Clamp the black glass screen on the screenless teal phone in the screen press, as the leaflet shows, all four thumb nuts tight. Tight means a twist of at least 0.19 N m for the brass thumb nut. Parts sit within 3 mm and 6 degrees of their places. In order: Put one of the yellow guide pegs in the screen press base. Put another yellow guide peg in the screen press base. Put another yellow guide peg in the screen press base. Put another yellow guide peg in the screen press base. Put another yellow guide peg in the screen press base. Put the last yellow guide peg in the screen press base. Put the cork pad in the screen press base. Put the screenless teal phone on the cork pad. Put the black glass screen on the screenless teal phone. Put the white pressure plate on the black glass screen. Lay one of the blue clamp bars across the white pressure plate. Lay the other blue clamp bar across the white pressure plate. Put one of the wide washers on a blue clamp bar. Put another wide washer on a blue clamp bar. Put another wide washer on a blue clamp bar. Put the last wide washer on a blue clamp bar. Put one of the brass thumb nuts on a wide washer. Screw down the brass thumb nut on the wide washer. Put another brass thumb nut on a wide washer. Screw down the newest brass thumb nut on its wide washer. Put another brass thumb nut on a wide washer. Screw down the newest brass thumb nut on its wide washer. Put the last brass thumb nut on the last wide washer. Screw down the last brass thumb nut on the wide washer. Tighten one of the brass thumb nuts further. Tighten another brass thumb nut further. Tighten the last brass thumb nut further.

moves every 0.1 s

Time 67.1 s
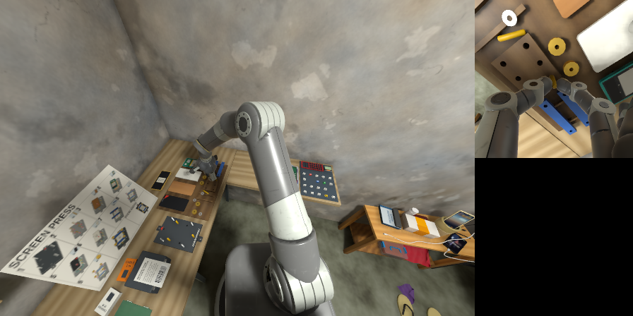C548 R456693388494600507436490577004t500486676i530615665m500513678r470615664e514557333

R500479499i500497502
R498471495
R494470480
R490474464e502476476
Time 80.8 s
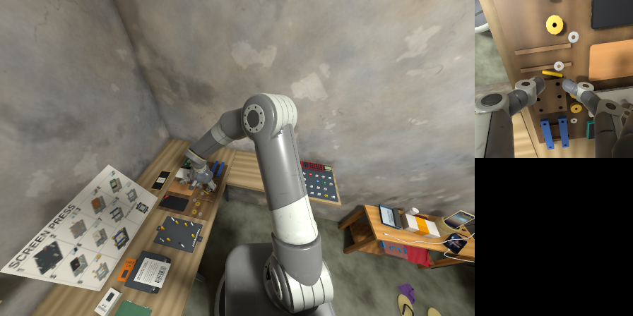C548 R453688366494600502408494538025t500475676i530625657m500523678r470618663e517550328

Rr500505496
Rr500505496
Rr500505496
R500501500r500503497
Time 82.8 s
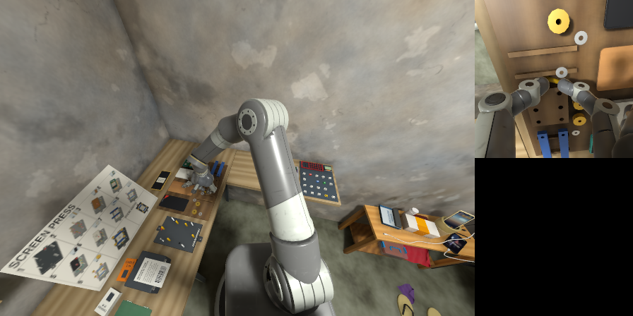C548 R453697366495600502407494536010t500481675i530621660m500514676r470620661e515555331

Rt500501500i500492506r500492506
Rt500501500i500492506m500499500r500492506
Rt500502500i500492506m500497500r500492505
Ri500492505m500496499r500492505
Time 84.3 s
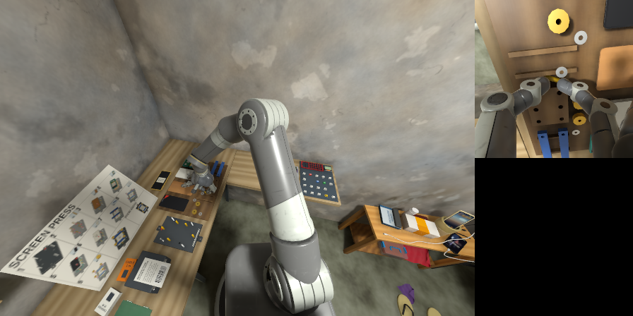C548 R453697367495600502407494536010t500482676i530625657m500515678r470625657e515555331

R502501500
R503501499m500503501
R505502499
R506502499m500501501
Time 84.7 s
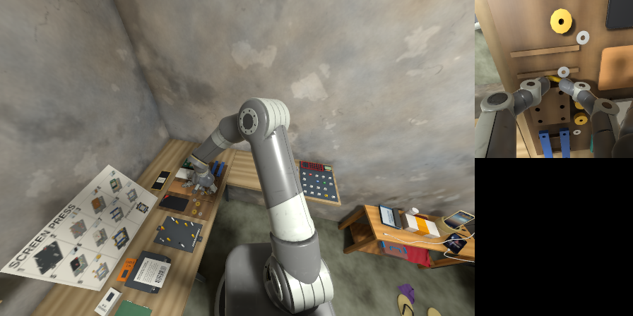C548 R454697366494600502407494536013t500482676i530625657m500518678r470625657e515554331

R507502498
R508502498m500498500
R506502498m500497500
R503502499
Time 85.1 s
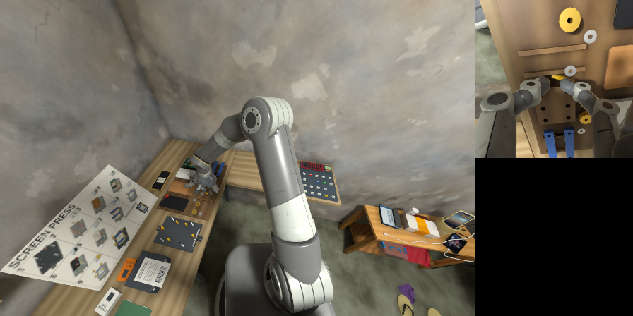C548 R457697366494600502407494536014t500482676i530625657m500519679r470625657e517553331

Rm500496500
hold
Rm500497500
hold
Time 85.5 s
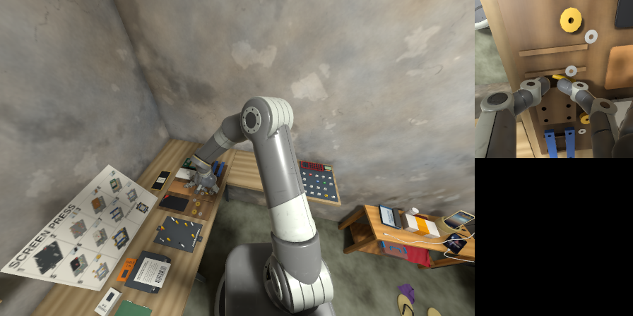C548 R457697366494600502407494536010t500482676i530625657m500515678r470625657e517553331

R500500500
R500497500
R502493499499498498500
R504490498498495496500m500501500
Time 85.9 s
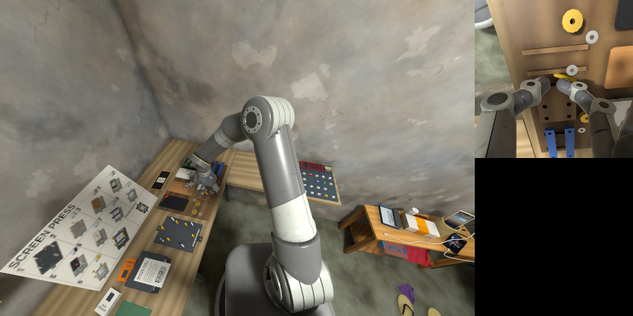C548 R457695365496600502406495535009t500482676i530625657m500514678r470625657e517553330

R504493498498495495500
R504498498498495495500
R503500499499497496500
hold
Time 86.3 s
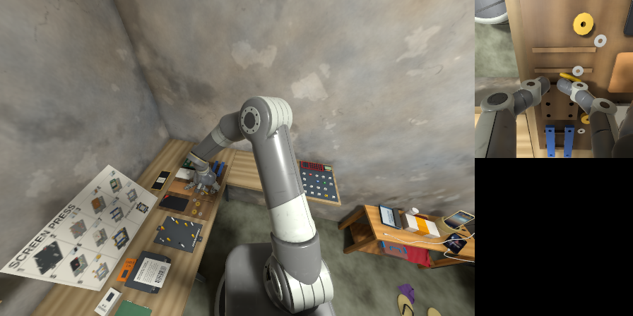C548 R459693365502600499404503528009t500482676i530625657m500515678r470625657e516553330

hold
hold
R500504499
R501506498
R501507498
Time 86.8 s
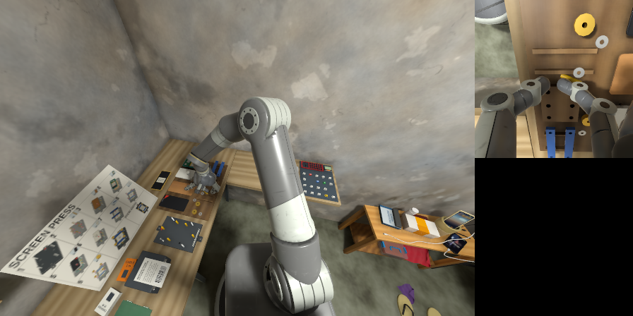C548 R459695364503600499404503528009t500482676i530625657m500515678r470625657e515553330

R500505499
R500504500
hold
R500501501m500501500
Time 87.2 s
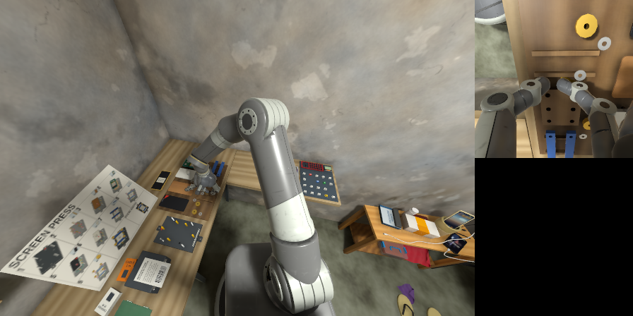C548 R459696364503600499404503528009t500482676i530625657m500514678r470625657e515554331

R500501503
R501501503
R501501503
R501500503
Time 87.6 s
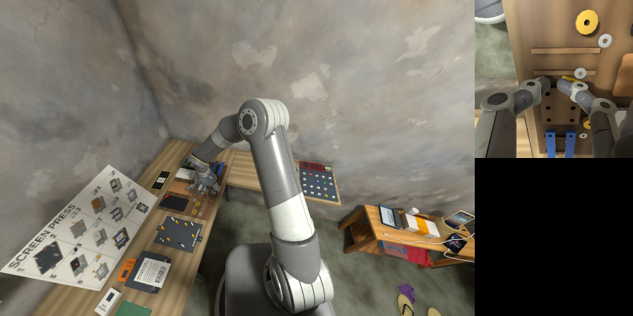C548 R459697365503600499404503528009t500482676i530625657m500515678r470625657e515555331

R501500503m500501500
hold
hold
hold
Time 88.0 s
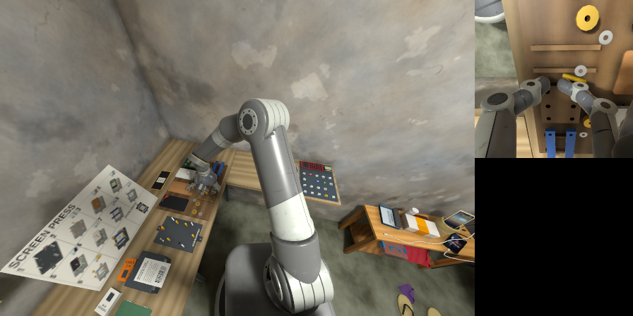C548 R460697366503600499404503528010t500482676i530625657m500515678r470625657e515555332

R500497500
R500494500t500496500m500505500
R500493499t500487500m500513500
R500493499t500482500m500518500
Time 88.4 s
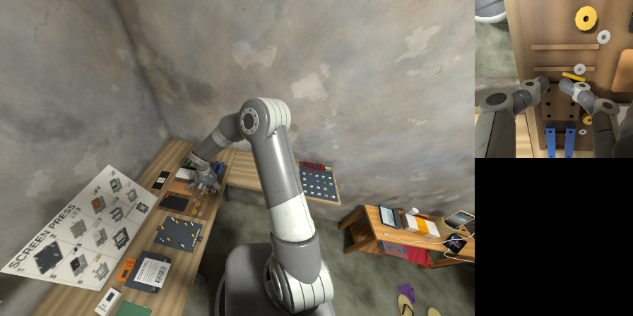C548 R460695366503600499404503528018t500479676i530625657m500520678r470625657e516554331

R496495501500501501500
R492497502501503502500
R491498502501504502500
R491497501500503502500
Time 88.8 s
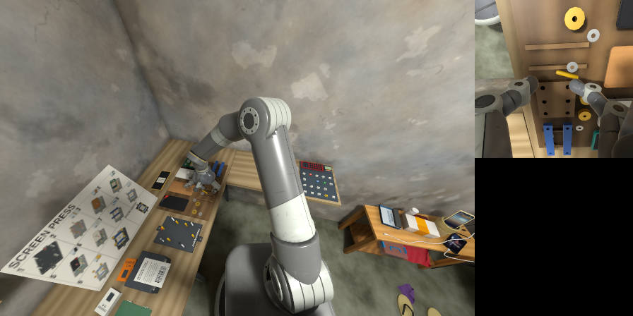C548 R457693366500600500405500532046t500464676i530625657m500534678r470625657e515553330

R491497502500503502500
R491498502501504502500
R491498502501504502500
R492497502501503502500
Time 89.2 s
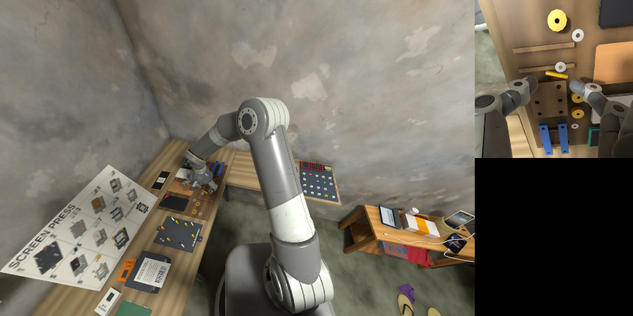C548 R453692367498600501407497537047t500464676i530625657m500534678r470625657e514553330

R496498501
hold
hold
R507502496
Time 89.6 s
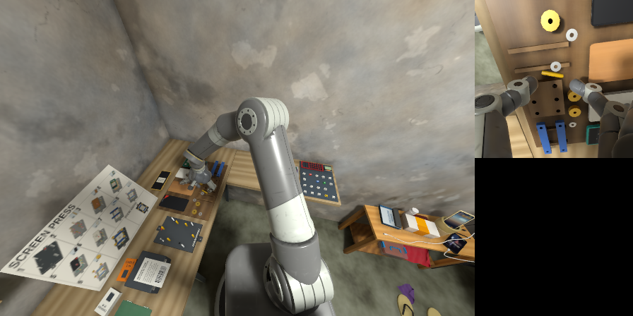C548 R452692367497600501408496538047t500464676i530625657m500534678r470625657e514553330

R515504492500499500500
R521504489500498499500
R522505489499497499500
R515508492499498499500
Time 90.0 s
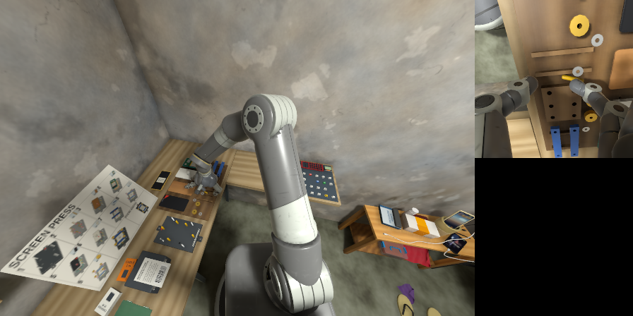C548 R460694363497600501406497535047t500464676i530625657m500534678r470625657e517551328

R509510495
R503508498
R501505500
R501502501
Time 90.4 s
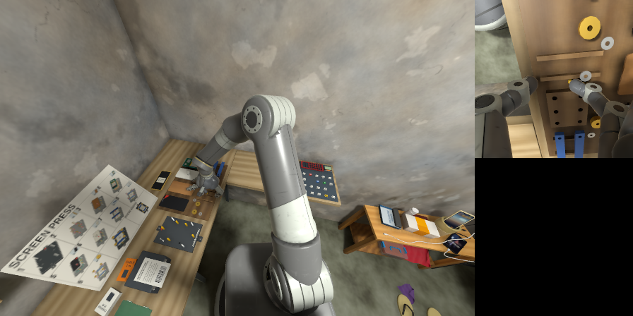C548 R461697362498600501406498535047t500464676i530625657m500534678r470625657e517552329

R502502502
R502502504
R502501504
R501501503m500501501
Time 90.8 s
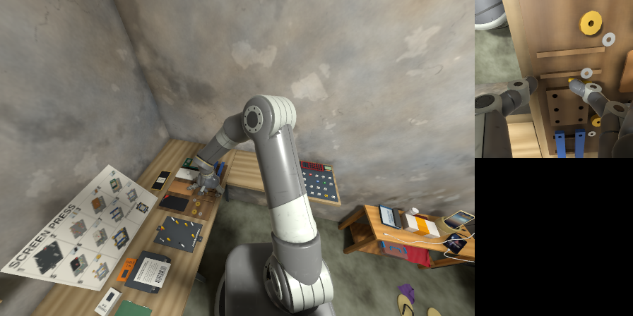C548 R462697363498600501406498535046t500464676i530625657m500533677r470625657e518552330

R501501503
R501499502
R500496501
R497492501m500501501
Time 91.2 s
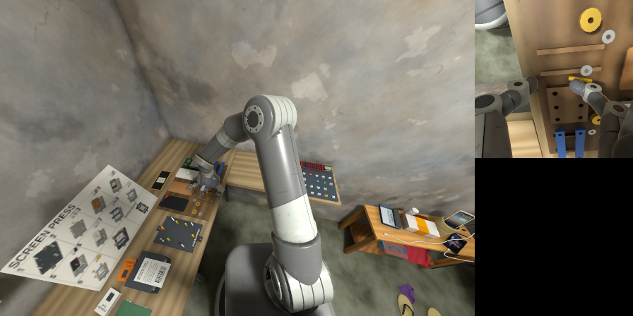C548 R462696364498600500406498535047t500464676i530625657m500534678r470625657e518552329

R492490503
R485492505
R479496507500500501500m500499499
R479498507
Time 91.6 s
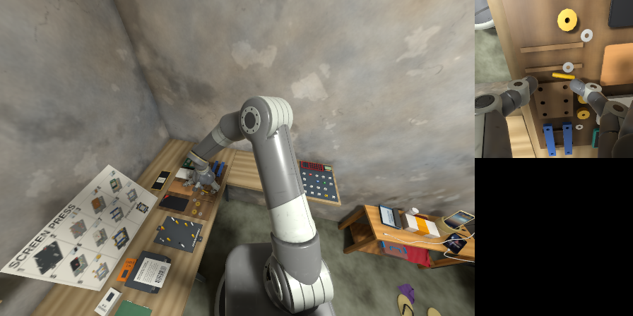C548 R455693367497600500406497535047t500464676i530625657m500534678r470625657e516552329

R483499505
R491499503
hold
R500500500
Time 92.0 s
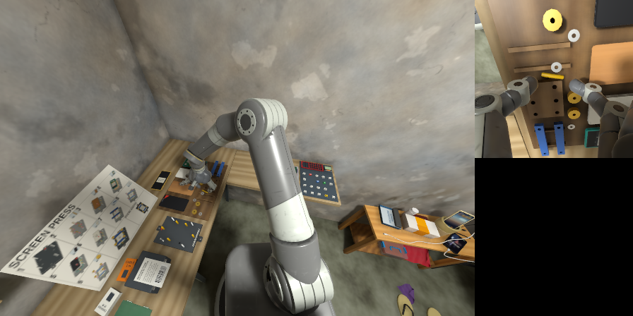C548 R451692368497600500406497535046t500464676i530625657m500534678r470625657e514554330

hold
R500501500
R500507501501500500500
R501513501501501501500
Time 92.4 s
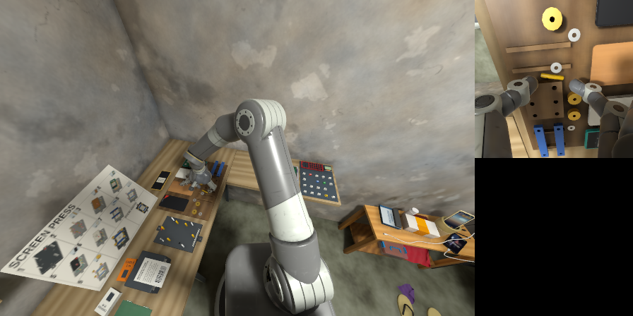C548 R451695368497600501406497535046t500464676i530625657m500534678r470625657e513555331

R501514500
R501511501
hold
R500502500
R500502500500500500500t500508500m500492500
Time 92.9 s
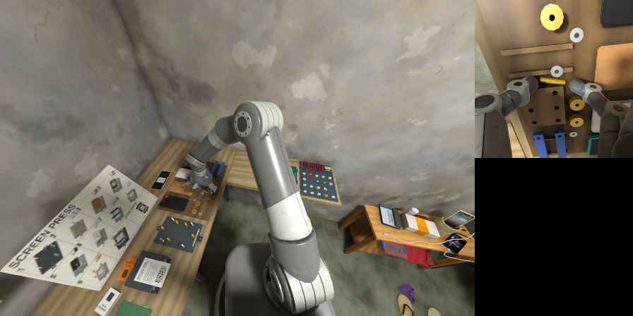C548 R451698368497600501407496536046t500464676i530625657m500534678r470625657e512557332

Rt500501500m500498500
Rt500505499i500497502m500494499r500497502
Rt500507499i500492507m500492498r500492506
Rt500507499r500493506
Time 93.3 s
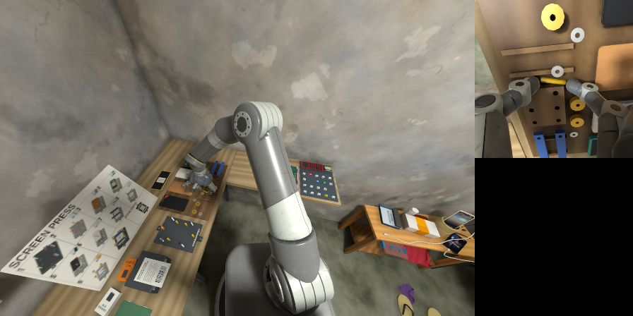C548 R452698368497600501407497536039t500466675i530623659m500529677r470622659e512557332

Rt500506499i500492506r500492506
Ri500492506r500492506
Rt500504500m500497500r500492506
Ri500494504r500492505
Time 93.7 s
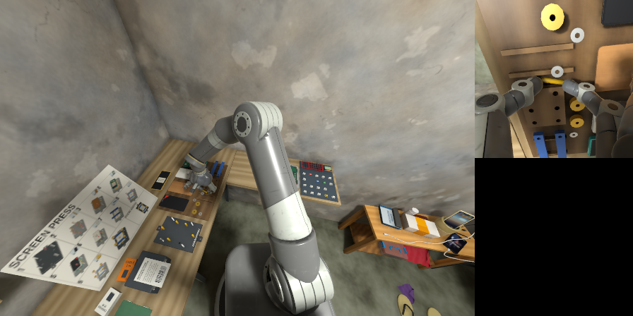C548 R452698368497600501407497536029t500471675i530613666m500523676r470613666e512557332

Rr500494504
Rt500504499m500496499r500497502
Ri500497501r500497502
Rr500498501
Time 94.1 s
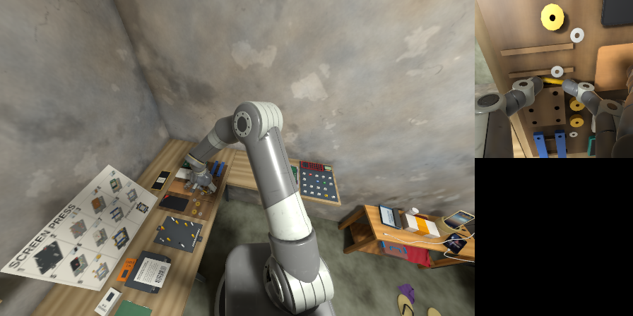C548 R452698368497600501407497536027t500472675i530608670m500522677r470607670e512557332

Ri500497501
R500501500i500497502
Rt500504500r500497501
hold
hold
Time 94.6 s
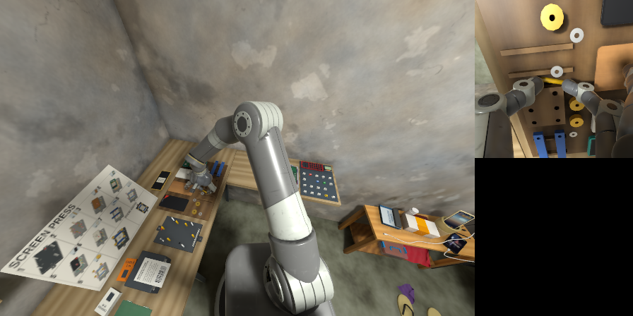C548 R451698368497600501407496536026t500473675i530603672m500522676r470605671e512557332

R500500500m500496499
R500499500t500504499r500499501
R500497500t500504499
R500495500t500504499
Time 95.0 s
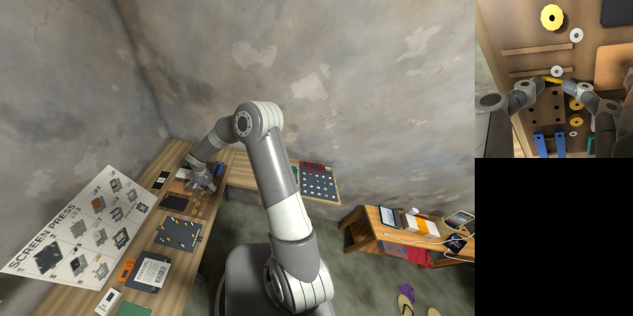C548 R452698368497600501407496536024t500474675i530603672m500521676r470604671e512557332

R500494500t500504499m500496499r500499501
R500493500t500498501i500522484m500505502r500519487
R500491500r500518487
R501493500i500516489r500517487
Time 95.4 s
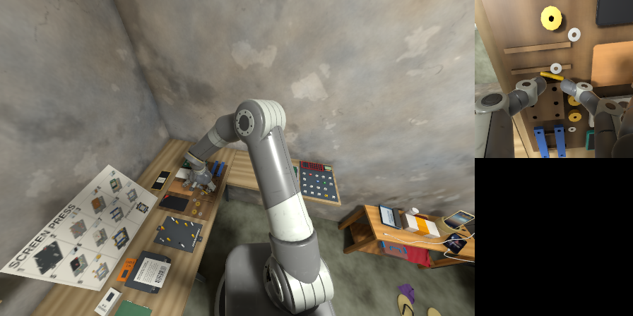C548 R451695368496600501407496536020t500477675i530614666m500520676r470613666e513555331

R501497500i500506495
Rm500501501
hold
Rt500499500i500502498
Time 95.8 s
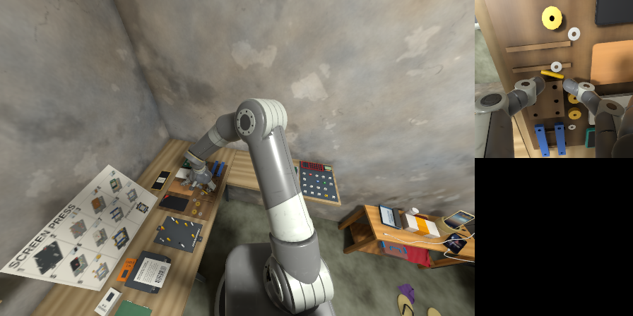C548 R452693368497600501407496536026t500475676i530622659m500524678r470624657e514554330

R500497500i500503497
R500493500
R500492500
hold
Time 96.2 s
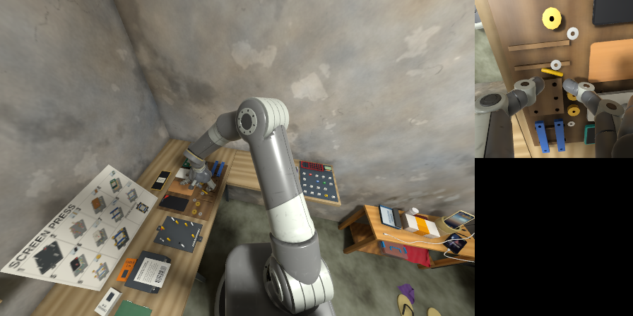C548 R452691368497600501407496536027t500474676i530622659m500524678r470624657e514553330

hold
hold
Rt500497502m500503501
Rt500481506m500518504
Rt500457506m500535505
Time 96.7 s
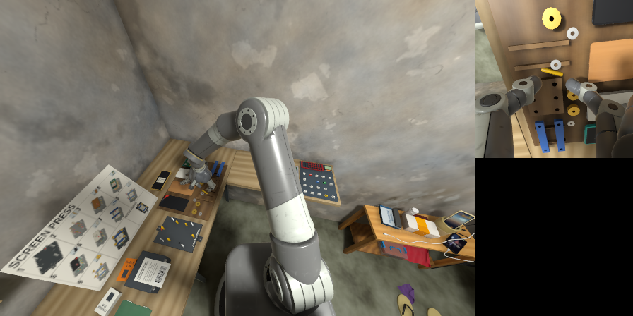C548 R452691368497600501407496536045t500465679i530622659m500534681r470624657e514553330

Rt500445501m500553501
Rt500450495m500546497
Rm500533494
hold
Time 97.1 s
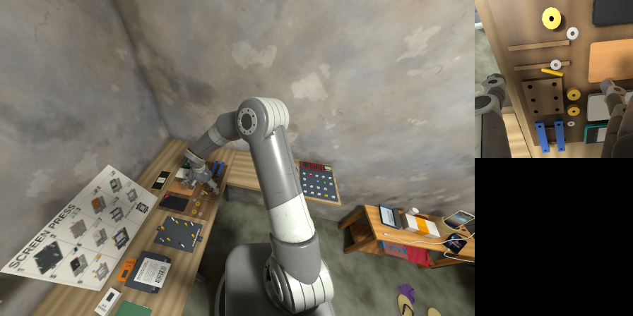C548 R452691368497600501407496536151t500412678i530622659m500586680r470624657e514553330

hold
Rm500503499
R500497499t500506499i500502498m500492500e503499501
R500491499t500510499m500488500e505497498
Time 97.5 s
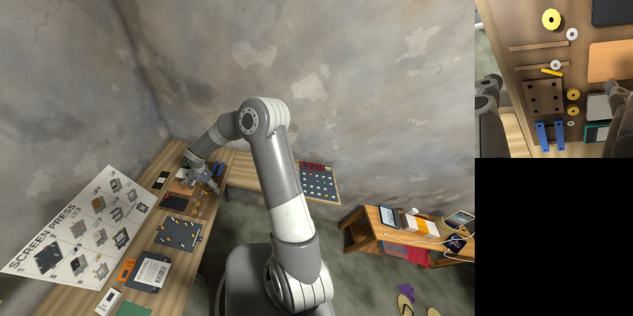C548 R451690368497600501407496536149t500413677i530622660m500585679r470624657e515553330

R501489500500508500500t500510499m500489500e502494494
R500491500500521500500t500509499i500503497m500490499
R500494500500530500500t500508499m500490499
R500497499500535500500t500507500m500489500
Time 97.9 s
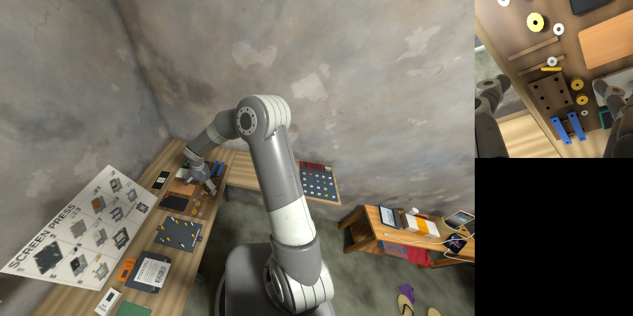C548 R452686368497600502425496566123t500424676i530621660m500570678r470624657e514550326

R500498499500537500500t500506500m500488500
R500498500500537500500t500507500m500488500
R500498500500537500500t500508500m500488500
R500499499500538500500t500508500m500488500
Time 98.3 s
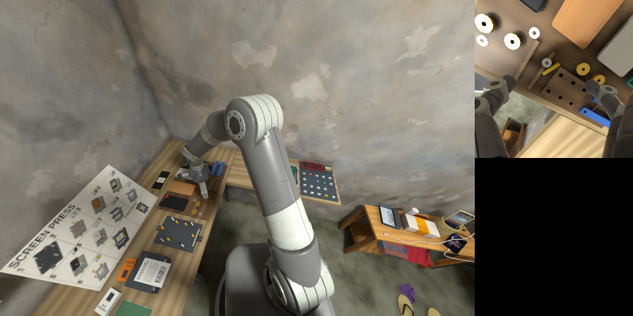C548 R452686368499600503474496597101t500432676i530621660m500556678r470624657e508548321

R500500499500538500500t500508499m500488499
R500500499500537500500t500509499m500488494
R500500500500537500500t500509500m500488489
R500501500500538500500t500510500m500487484
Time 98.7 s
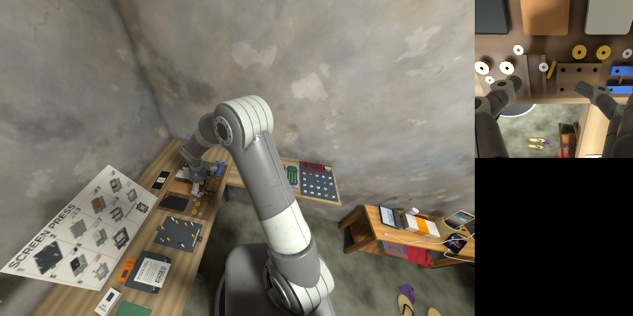C548 R452686368501600503533497594076t500441676i530621660m500540670r470624657e502547317

R500502499500538500500t500510500m500489487
R500502499500537500500t500510499m500497493e491501495
R500502500500537500500t500512492m500497498
R500503500500537500500t500512487
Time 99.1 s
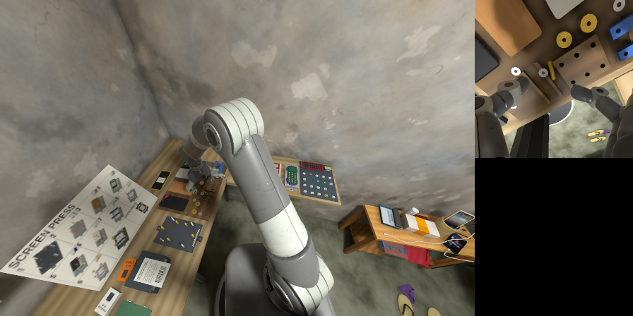C548 R452687367502600502576497565058t500452674i530621660m500533660r470624657e497548315

R500503500500537500500t500512484
R500504500500537500500t500510491
R501505500500537500500t500504501i500502498m500493498r500498502
R501507499500538500500t500496504i500504496m500500499r500501500
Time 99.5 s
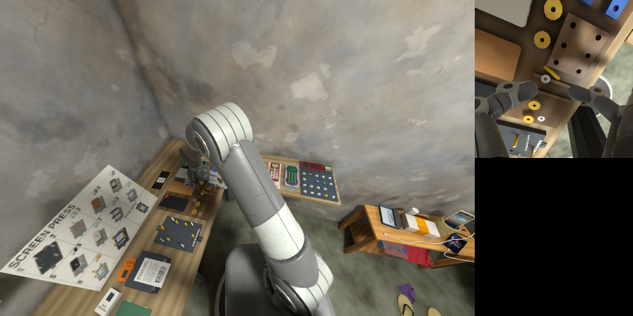C548 R452689367503600500599497513041t500465661i530621661m500530660r470624657e492549312

R500508499500536500500t500499498m500501500
R500510500500531499500t500501495
R500511500500523499500t500504496
R500511500501514500500t500503499i500503497m500493498r500499501
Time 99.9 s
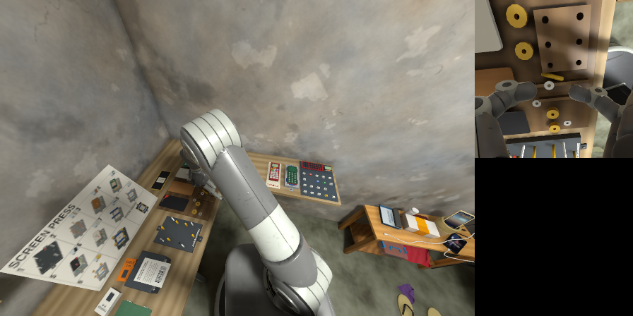C548 R452694367503600498593496463042t500465658i530620661m500530660r470624658e486552311

R501507500501506500500t500501499i500505496m500501500r500501499
Rt500501500i500503497
Rt500501499
Ri500505496
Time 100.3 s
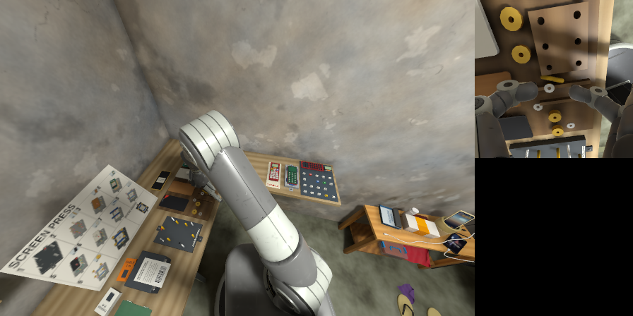C548 R452695367503600499592497460041t500467658i530619662m500531660r470623658e485553311

R500500500i500503497
R500503500500500501500
R500508500i500505496
R501511500i500503497
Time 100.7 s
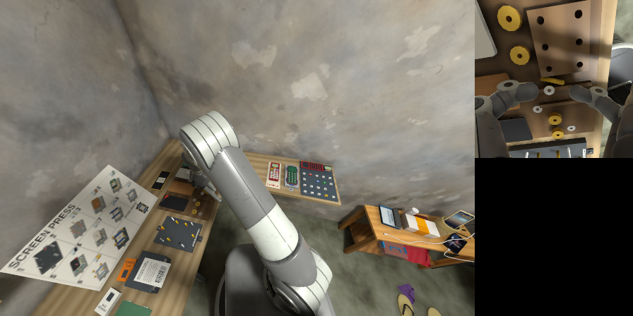C548 R452697367503600499592497460041t500467658i530620661m500531660r470623658e485554312

R500512500
R500511500i500505496
R500509499i500503497
R500505500
